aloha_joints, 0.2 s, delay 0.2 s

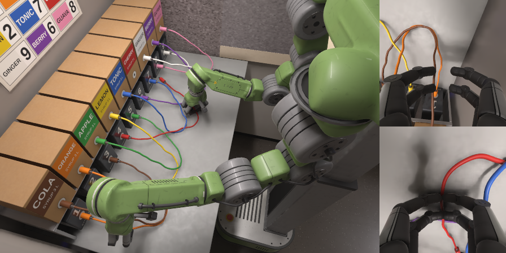R joints -15 -18 31 99 119 136 97, 423 -149 863, 13 -14 -98, 72 69 0, 0, tips 18 -9 131, 18 7 131, -18 4 131, -18 -4 130. L joints 31 -15 80 54 128 142 16, 470 414 1001, 15 2 -99, -19 98 -1, 24, tips 19 21 131, 18 -20 131, -18 -20 130, -18 20 131. Torso joints 756. Base. Camera 221 503 1721, 19 -53 -83, -96 -27 -4
[0.541, -0.268, 1.390, 0.937, 2.235, 2.477, 0.284, 0.19, 0.019, 0.021, 0.131, 0.018, -0.020, 0.131, -0.018, -0.020, 0.130, -0.018, 0.020, 0.131, -0.265, -0.307, 0.538, 1.735, 2.070, 2.377, 1.689, 0.00, 0.018, -0.009, 0.131, 0.018, 0.007, 0.131, -0.018, 0.004, 0.131, -0.018, -0.004, 0.130, 0.756, 0.000, 0.000, 0.000]

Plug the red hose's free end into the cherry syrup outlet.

[0.540, -0.267, 1.390, 0.936, 2.235, 2.477, 0.285, 0.19, 0.019, 0.020, 0.131, 0.018, -0.020, 0.131, -0.018, -0.020, 0.130, -0.018, 0.021, 0.131, -0.447, -0.410, 0.559, 1.832, 2.010, 2.448, 1.760, 0.00, 0.018, 0.006, 0.121, 0.018, -0.015, 0.115, -0.018, -0.016, 0.114, -0.018, 0.015, 0.115, 0.756, 0.000, 0.000, 0.000]
